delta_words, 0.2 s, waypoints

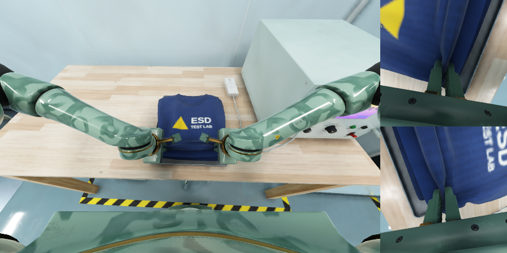R 109 468 220, -12 92 38, 3 -38 92, 7. L -106 467 219, 13 92 36, -2 37 -93, 9. Base. Head 0 56. Camera 535, 0 82 57, 100 0 0

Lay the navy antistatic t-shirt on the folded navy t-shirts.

R up 1 near 1 tipaway 0 open 34 L left 1 up 1 near 1 tipleft 1 open 27 B500500500
